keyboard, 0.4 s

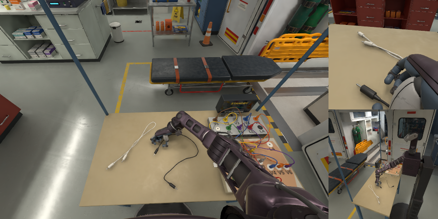R -28 683 285, -15 81 -57, -97 -1 24, 21, tips 14 16 91, 14 62 91, 6 37 62, -8 34 55, -18 33 50. Base. Head -2 52. Camera 1558, 0 79 62, 100 0 0

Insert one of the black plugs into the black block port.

> f1 x1
